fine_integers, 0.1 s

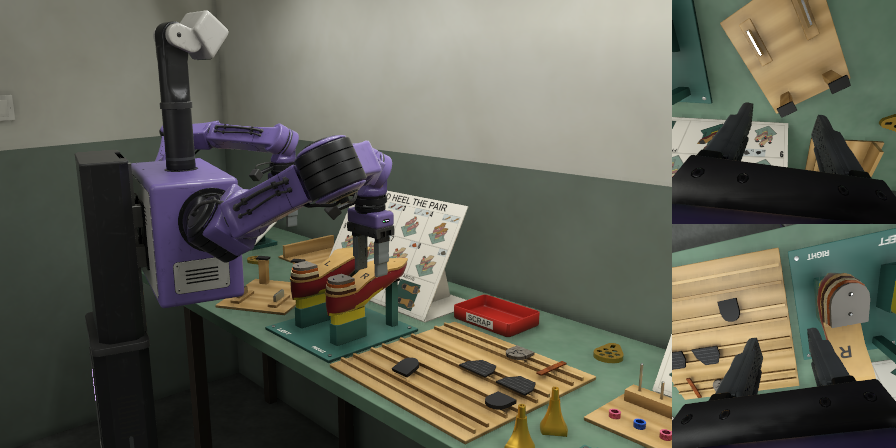R 391 -205 199, 0 1 -100, -26 97 1, 53. L 360 260 211, 0 0 -100, -14 99 0, 68. Base. Camera -201 -1442 621, 37 90 -23, 92 -39 -3
39094,-20489,19939,-4127,31112,143,5268,36009,25980,21073,2205,-31334,-28,6799,0,0,0

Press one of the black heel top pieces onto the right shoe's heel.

41301,-27526,18129,-3996,31168,20,5268,36006,25990,21057,2206,-31333,-49,6799,3,1,-1
